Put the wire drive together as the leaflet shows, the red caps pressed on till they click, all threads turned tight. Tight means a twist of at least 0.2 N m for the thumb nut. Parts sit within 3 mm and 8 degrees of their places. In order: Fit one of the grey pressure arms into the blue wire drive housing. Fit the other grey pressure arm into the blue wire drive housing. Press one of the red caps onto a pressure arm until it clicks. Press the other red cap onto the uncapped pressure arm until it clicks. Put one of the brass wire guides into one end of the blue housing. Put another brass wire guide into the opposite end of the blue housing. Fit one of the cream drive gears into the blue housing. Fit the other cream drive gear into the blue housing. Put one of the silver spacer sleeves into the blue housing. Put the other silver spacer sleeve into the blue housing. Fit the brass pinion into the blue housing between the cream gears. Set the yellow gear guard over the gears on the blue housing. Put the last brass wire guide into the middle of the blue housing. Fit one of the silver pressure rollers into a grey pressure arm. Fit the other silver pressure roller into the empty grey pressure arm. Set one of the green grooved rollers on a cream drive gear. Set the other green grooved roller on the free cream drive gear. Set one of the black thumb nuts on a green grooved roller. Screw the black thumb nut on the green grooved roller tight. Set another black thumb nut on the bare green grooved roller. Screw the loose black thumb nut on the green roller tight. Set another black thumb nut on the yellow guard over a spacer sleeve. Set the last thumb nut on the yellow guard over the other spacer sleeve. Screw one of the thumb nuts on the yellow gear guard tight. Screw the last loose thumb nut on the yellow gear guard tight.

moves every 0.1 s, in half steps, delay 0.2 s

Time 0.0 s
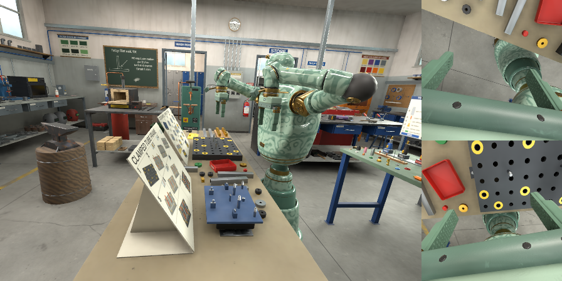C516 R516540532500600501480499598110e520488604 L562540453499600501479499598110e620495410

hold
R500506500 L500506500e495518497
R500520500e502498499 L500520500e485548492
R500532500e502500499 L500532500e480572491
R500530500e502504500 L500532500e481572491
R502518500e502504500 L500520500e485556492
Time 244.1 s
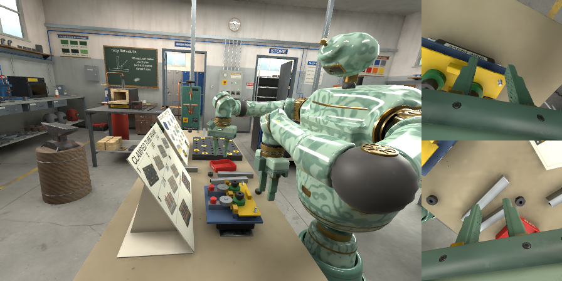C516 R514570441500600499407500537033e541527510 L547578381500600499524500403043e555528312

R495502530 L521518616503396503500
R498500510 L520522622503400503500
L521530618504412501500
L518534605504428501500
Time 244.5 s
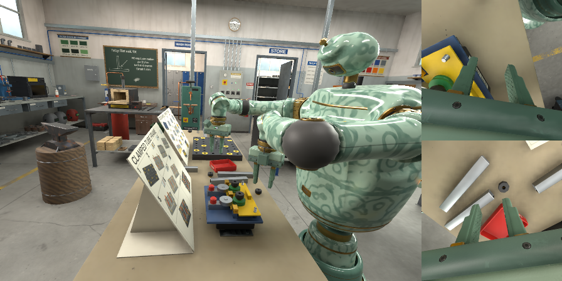C516 R510571457500600500407500536033e546526519 L551582406500600499589500454043e545522335

L512536569502454500500
L507534532502478500500
L502522509
L500508502
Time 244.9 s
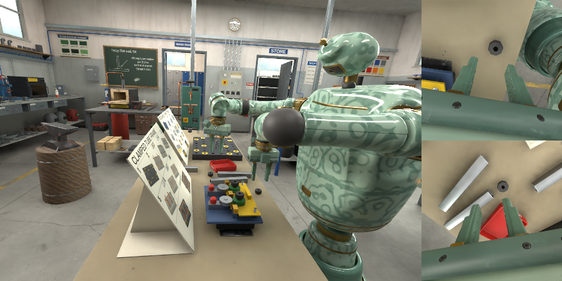C516 R510572457500600500407500536033e546526519 L555589427500600499600500504043e542521357

L500500502502500500500
hold
L502500500
L504514499
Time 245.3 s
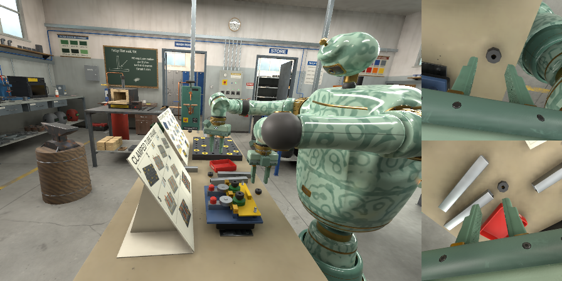C516 R510571457500600500407500536033e546526519 L555592428500600500600500507043e542523358

L506532499
L504548499
L502554499e504548501
L502542500
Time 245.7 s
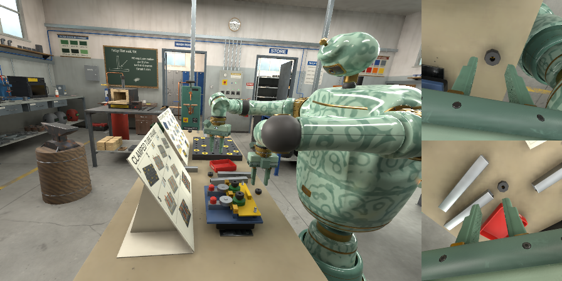C516 R510571457500600500407500536033e546526519 L555595428500600500600500507043e543526358

L502526500
L500510500
R502498500
hold
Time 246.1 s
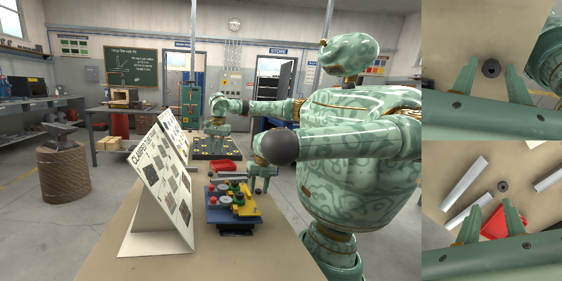C516 R510571457500600500407500536033e546526519 L555604428500600500600500507043e543533359

L502500500500500500460
L502500500500500500460
L502498500500500500466
hold
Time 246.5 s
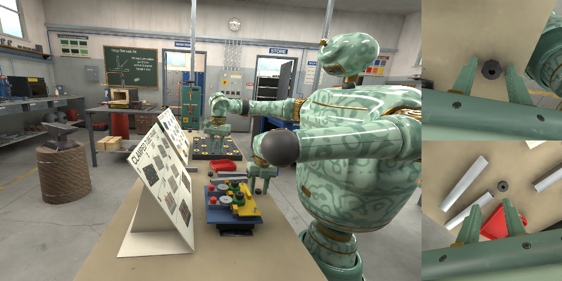C516 R510571457500600500407500536033e546526519 L555605428500600500600500507034e543533358

hold
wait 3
R497506503500482500510 L500478498500492500500
R494514509500458500500 L499452496500480500500
R491520512500430500500 L494420482500452500500
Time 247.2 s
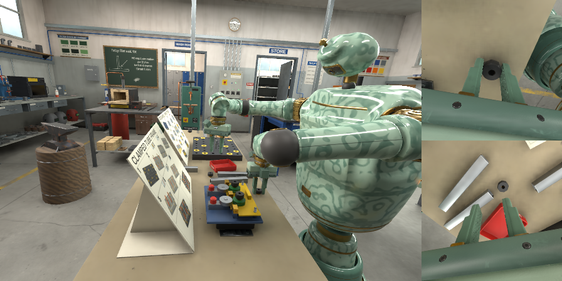C516 R510571457500600500407500536033e546526519 L556604428500600500600500507026e543533359

R490522514500408500500 L488404464500424500500
R491524512500392500500 L482412440500404500500
R493524511500390500500 L476436420500398500500e511422420
R494524509500388502500 L472454411500394500500
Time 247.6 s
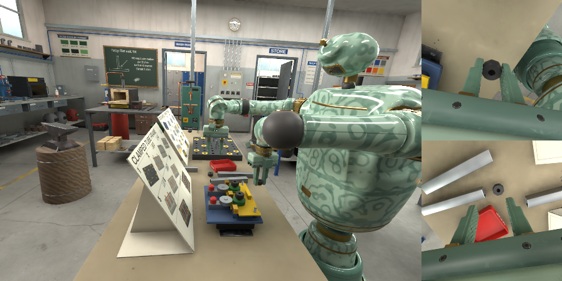C516 R508575459500600500400500491043e547526520 L554590425500600500592500538026e542519354

R494524507500386502500 L473462409500390500500
R494524507500386502500 L474464411500390500500
R496526507500388502500 L474464411500390500500
R497528505501390502500 L472464411500390500500
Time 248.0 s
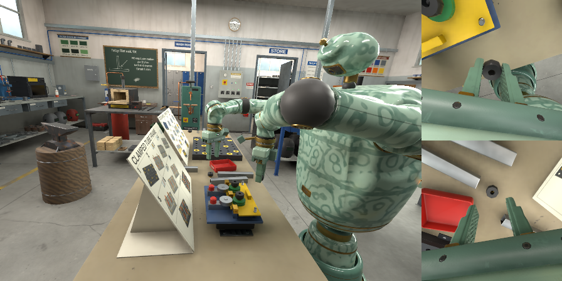C516 R506580461500600500430500429043e547524521 L549580410500600501551500586026e546504338

R497532503502396500500 L473464409498392500500e548454427
R500534502500422500500 L470462404498394500500
R502530500500454500500 L470468404498402500500
R502520500500478502500 L475496418500418502500
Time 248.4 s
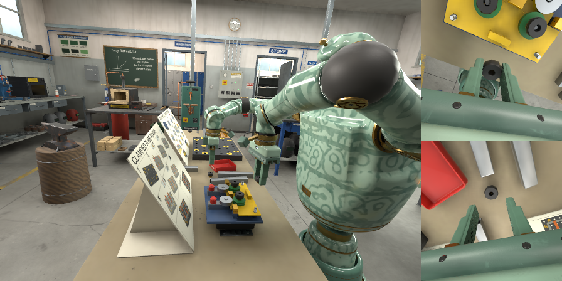C516 R505587462500600500511500401043e547523520 L543572389500600501465499594026e555493321

L484526439500438502500
L492546465498462500500
L497550487498480500500
L499536498
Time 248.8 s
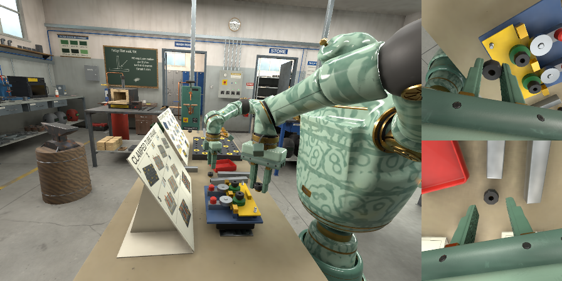C516 R505591462500600500533500406043e547525520 L538571373500600501419499558026e564489310

L500516500500498502500
hold
hold
hold
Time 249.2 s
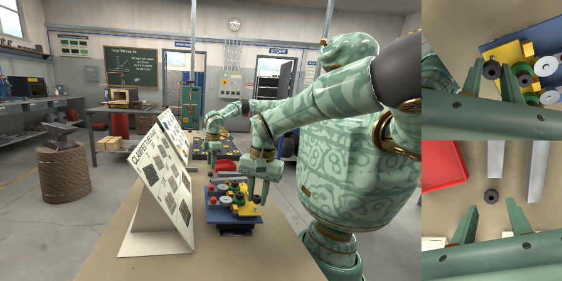C516 R505591462499600500532500405043e547525520 L537578371500600500413500550026e562493310

L500506502
R502502500 L500514502
R502516500 L501518502
R500532502 L501516502
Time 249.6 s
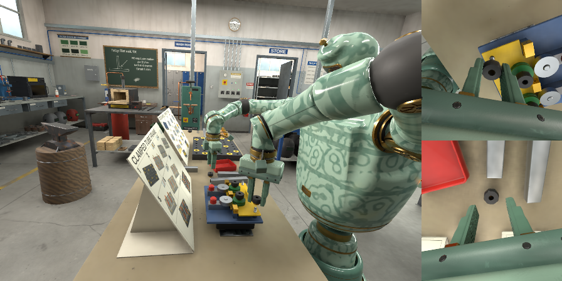C516 R505591462499600500532500405043e547525520 L537579371500600500413500550026e562493310

R500548502 L500512500
R500554500 L500510500
R504544499 L500514500
R502526500 L502516500
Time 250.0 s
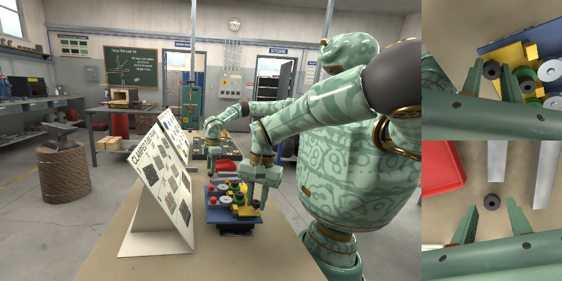C516 R505599462500600500532500405043e547528520 L537583371500600500414500550026e561495311

R500510500500500500500 L502510500
L500504500
hold
R502498500500500500460
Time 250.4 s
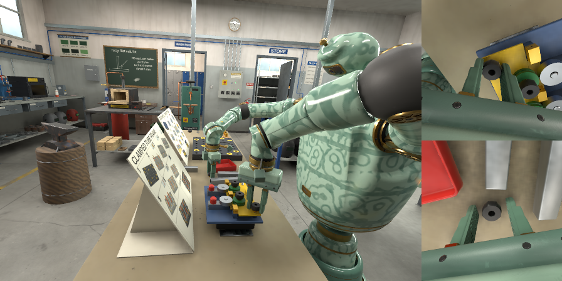C516 R505604462500600500532500405043e547531519 L537585371500600500413500550026e560497311

R500498500500500500460
R500498500500500500469
R500500500
hold
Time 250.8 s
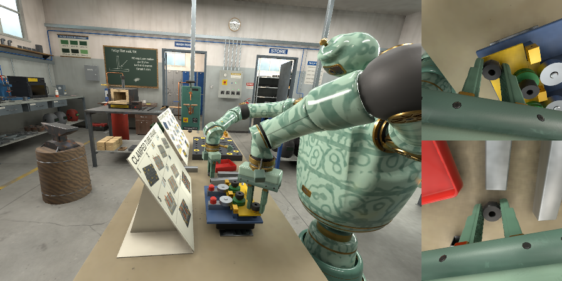C516 R505604462500600500532500405026e547531519 L537585371500600500413500550026e560497311

hold
hold
hold
R498500500
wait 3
L502504500500548498500
L502504500500598498500
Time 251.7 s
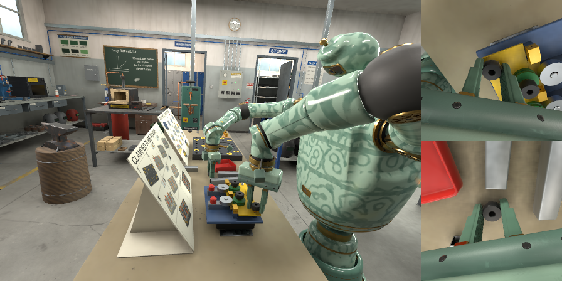C516 R505604462500600500532500405026e547531519 L537585371500600500413500550026e560497311

L502504500500624498500
L502504500500628498500
L502504499499626498500
L502504499499626498500
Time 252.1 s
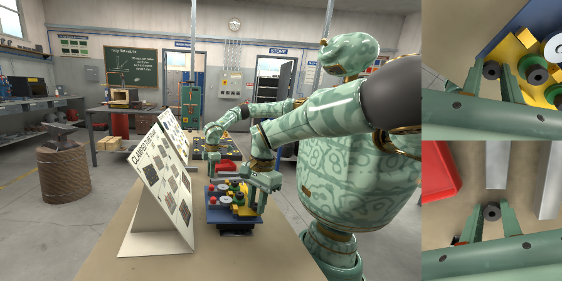C516 R505604462500600500532500405026e547531519 L537585371499600500453499588026e560501309

L502504499499626496500
L502504499497626497500
L502504499499624498500
L502504499499626498500
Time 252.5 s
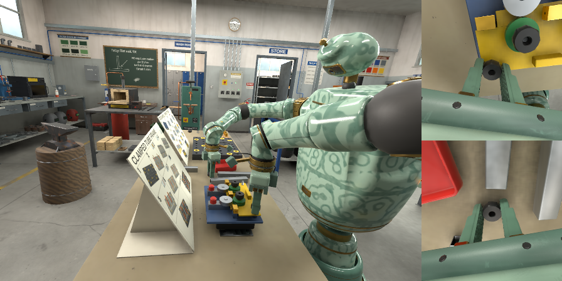C516 R505604462500600500532500405026e547531519 L537585371499600501540499592026e560507306

L502504499499628498500
L500504498499628498500
L500504498499626498500
L500502500499628498500
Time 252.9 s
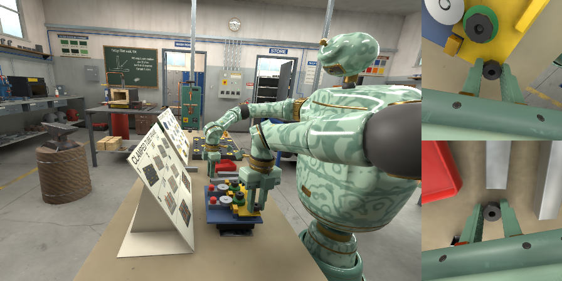C516 R505604462500600500532500405026e547531519 L537585371499600500596500527026e561513304

L500502500499626498500
L500502500499626498500
L500502500499626498500
L500502500499626498500
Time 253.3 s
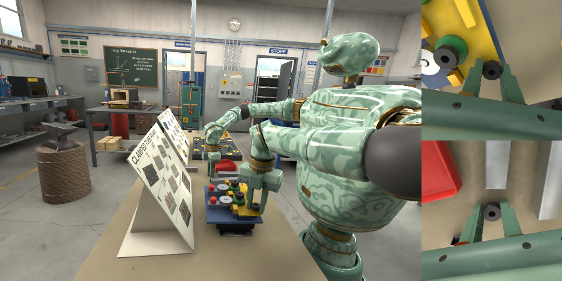C516 R505604462500600500532500405026e547531519 L537585371499600501581501441026e561519303

L500502500499626498500
L500502500499626498500
L500502500499624498500
L502502500499626498500
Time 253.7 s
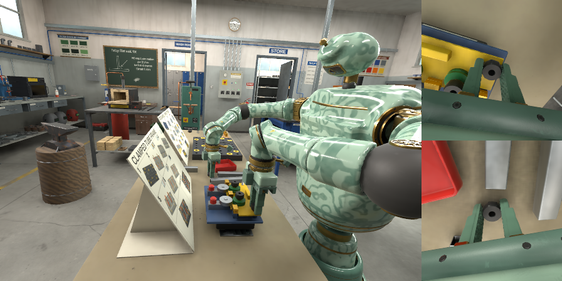C516 R505604462500600500532500405026e547531519 L537585371499600501516501401026e562525303

L502502500498626500500
L501502502500628498500
L501502502500626498500
L501502502500610498510
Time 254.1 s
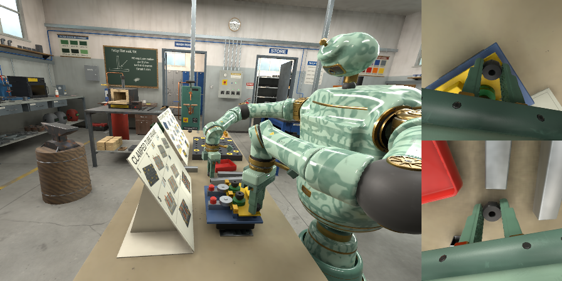C516 R505604462500600500532500405026e547531519 L537585371500600500425500434026e562531303

L502502500500526498509e501514502
L502500500500436500500
L500496498500386502500
L500496500500376502500
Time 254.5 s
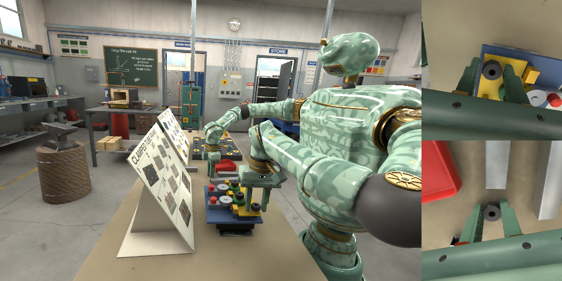C516 R505604462500600500532500405026e547531519 L537585371500600500400500490035e563536304

L500496500500374502500
L502496500500374502500
L502496500500376502500
L500498500501374502500
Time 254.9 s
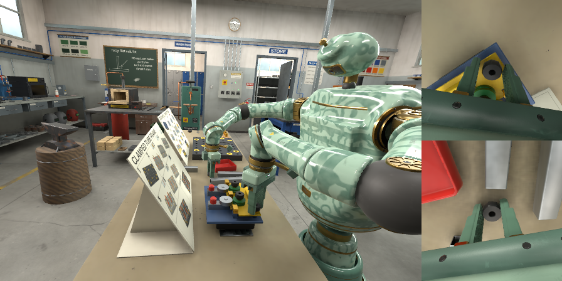C516 R505604462500600500532500405026e547531519 L537585371500600500441500419035e562529303

L500500500501376502500
L500500498500374502500
L502498500500376500500
L500498500500376500500
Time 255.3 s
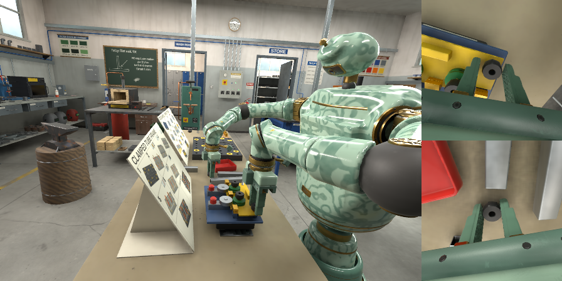C516 R505604462500600500532500405026e547531519 L537585371500600500527500404035e561523303

L500498500500376502500
L500498500500374502500
L502498500500374502500
L502498500500376502500
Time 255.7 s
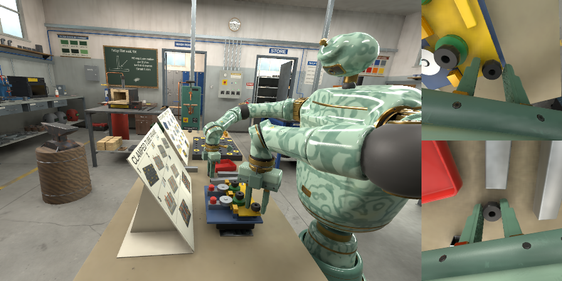C516 R505604462500600500532500405026e547531519 L537585371500600500592500461035e561517304

L502498500500376502500
L500500500501376502500
L500500500501374502500
L500498500502376500500
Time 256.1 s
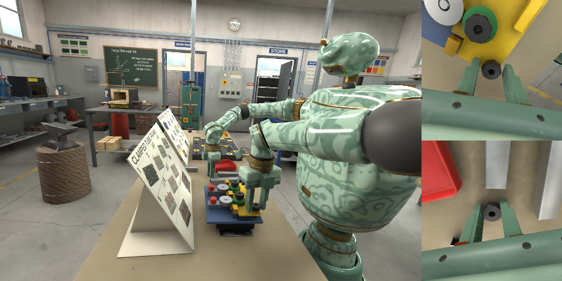C516 R505604462500600500532500405026e547531519 L537584371500600500593501537035e560511305

L500498500500374500500
L500498500500374502500
L502498500500374502500
L502498500501378502500
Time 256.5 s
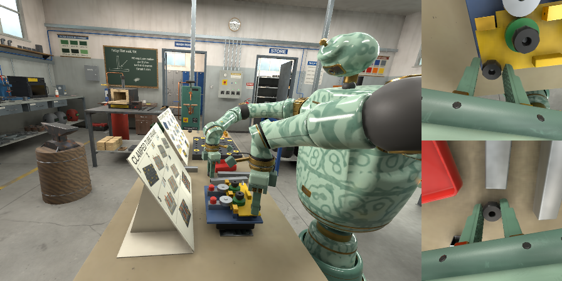C516 R505604462500600500532500405026e547531519 L537585371500600500518500598035e560505307

L500498500501376502500
L500498500500382502500
L502498500500426500500
L502500500500472500500
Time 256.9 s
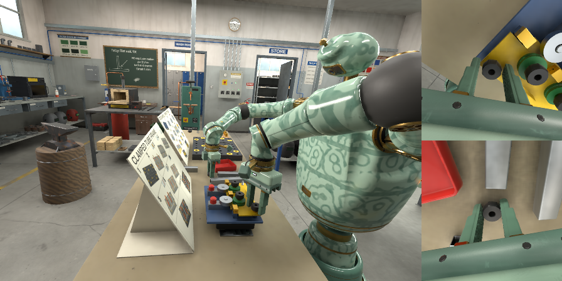C516 R505604462500600500532500405026e547531519 L537585371500600500434500575035e560498310

L500500498500496500500
hold
L502498500500508500465
L501498502500550500500
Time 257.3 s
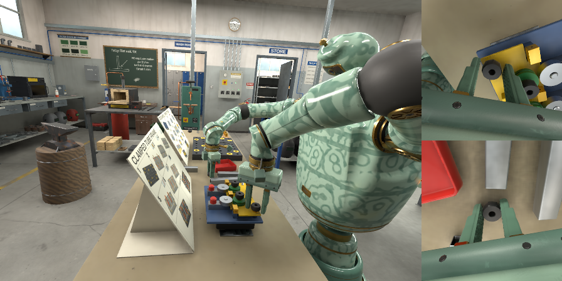C516 R505604462500600500532500405026e547531519 L537585371500600500413500550035e560495312

L502500500500596498500
L502500500500620498500
L502500500500626498500
L502500500500626498500
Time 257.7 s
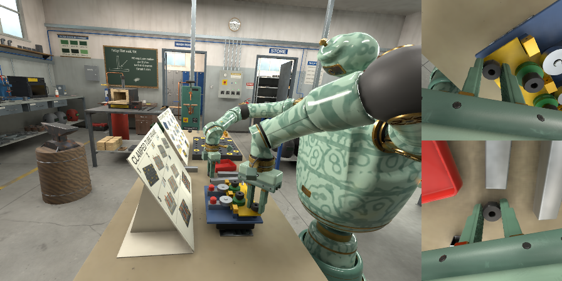C516 R505604462500600500532500405026e547531519 L537585371500600500434500575026e560498310

L502500500499626498500
L502500500499626498500
L502500499499624498500
L502500499499624498500
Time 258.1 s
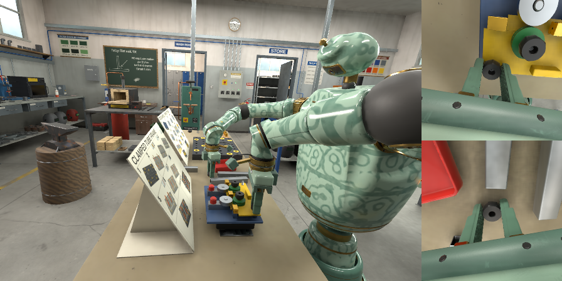C516 R505604462500600500532500405026e547531519 L537584371499600500518500598026e560505307

L502500499499626498500
L502500499499626498500
L502500499499626498500
L502500499499626498500
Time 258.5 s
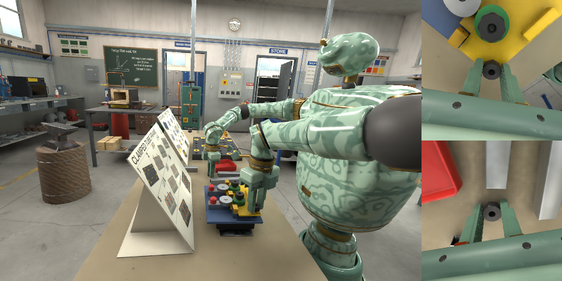C516 R505604462500600500532500405026e547531519 L537584371499600501588500547026e561511305

L502500499499626498500
L500500498499624498500
L500500498499624498500
L500500498499624498500
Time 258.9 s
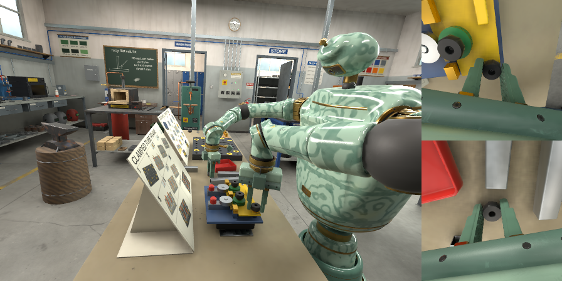C516 R505604462500600500532500405026e547531519 L537585371499600501592501460026e561517303

L500500500499626498500
L500500500499624498500
L500500500499626498500
L500500500498626500500
